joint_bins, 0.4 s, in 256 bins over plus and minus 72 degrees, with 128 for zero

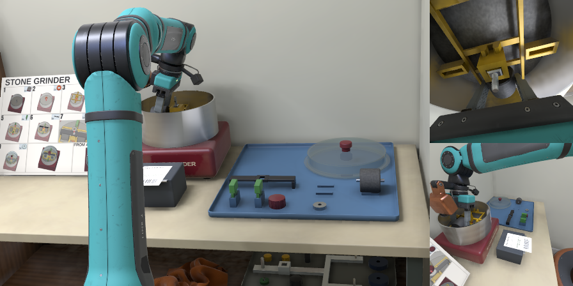R joints 17 18 83 21 78 -89, 831 -161 917, 13 32 -94, -93 38 0, 55. Camera -727 -94 1369, 93 -13 -34, -17 -98 -11

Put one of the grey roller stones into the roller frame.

128 128 129 128 127 128 105
